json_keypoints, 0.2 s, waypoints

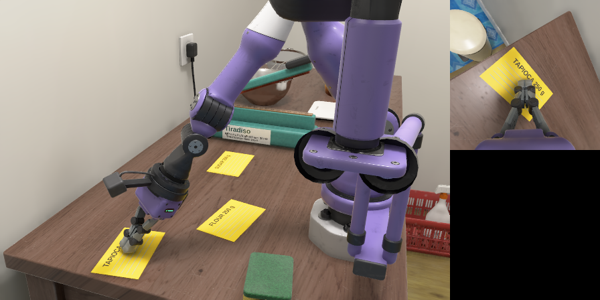R 335 174 18, 47 20 -86, 81 -49 33, 0. Camera -10 692 436, 31 -87 -39, -94 -34 1
{"arm": {"points": [278.6, 150.2, 120.8, 327.3, 178.6, 14.4, 343.4, 168.8, 21.1]}}

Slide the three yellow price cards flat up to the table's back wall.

{"arm": {"points": [309.9, 134.9, 117.2, 362.4, 161.1, 11.9, 378.8, 150.2, 19.6]}}
